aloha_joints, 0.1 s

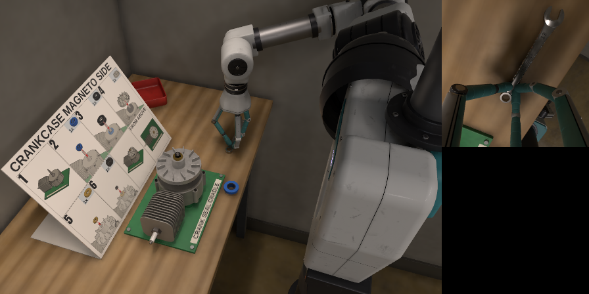R joints -32 76 10 113 -111 75 21, 308 -429 13, 0 0 -100, -100 1 0, 1, tips 0 -12 197, 3 3 199, -3 3 198. Torso joints 435. Base. Camera 81 346 815, 23 -67 -71, -94 -33 0
[-0.552, 1.321, 0.179, 1.967, -1.933, 1.302, 0.369, 0.01, 0.000, -0.012, 0.197, 0.003, 0.003, 0.199, -0.003, 0.003, 0.198, 0.435, 0.000, 0.000, 0.000]

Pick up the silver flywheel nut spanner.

[-0.593, 1.326, 0.238, 1.983, -1.917, 1.322, 0.368, 0.33, 0.000, 0.019, 0.183, -0.039, -0.022, 0.171, 0.038, -0.022, 0.170, 0.435, 0.000, 0.000, 0.000]
